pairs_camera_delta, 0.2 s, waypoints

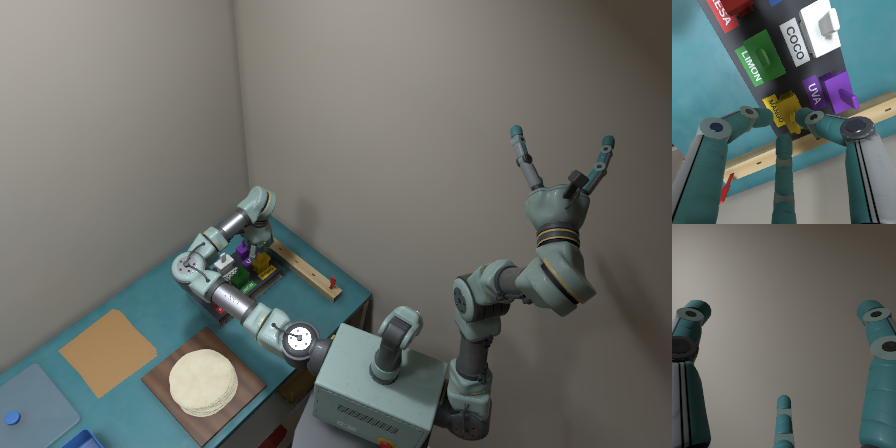R 362 -116 853, 17 -85 50, 86 37 34, 142, tips 0 -82 147, 71 41 147, -71 41 147. L -264 87 1669, -19 64 74, -79 -55 28, 25, tips 0 21 146, 18 -10 146, -18 -10 147. Base. Camera 1533, 7 -64 -76

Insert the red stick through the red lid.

R: position x=-1 y=+0 z=+0 rotation rx=+0.0 ry=+0.1 rz=-0.1 index index_x=+0 index_y=+0 index_z=+0 middle middle_x=+0 middle_y=+0 middle_z=+0 | L: position x=+71 y=+12 z=-4 rotation rx=-2.7 ry=+12.5 rz=+11.5 thumb thumb_x=+0 thumb_y=+0 thumb_z=+0 index index_x=+0 index_y=+1 index_z=-1 middle middle_x=+0 middle_y=+0 middle_z=+0 | base forward=+0 left=+0 turn_left=+0.0
